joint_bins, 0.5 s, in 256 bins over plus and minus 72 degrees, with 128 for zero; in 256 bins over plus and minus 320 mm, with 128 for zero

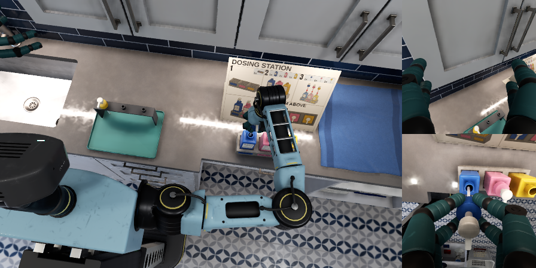R joints 62 88 -65 104 -91 87 -79, 408 -454 251, 0 1 -100, 8 -100 -1, 9, tips 19 -13 130, 19 12 130, -19 13 130, -19 -14 130. L joints 39 57 11 137 -103 76 -68, 452 215 601, 84 -49 -24, -50 -86 0, 112, tips 19 66 131, 19 -66 131, -19 -66 131, -19 66 131. Torso joints 918. Base. Camera 29 -307 1201, 32 4 -95, 13 -99 0

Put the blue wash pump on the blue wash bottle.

117 124 121 123 122 111 128 0 128 128 128 128 128 128 128 128 128 128 128 128 128 128 128 128 128 128 128 255 128 128 128 128 128 128 128 128 128 128 128 128 128 128 128 128
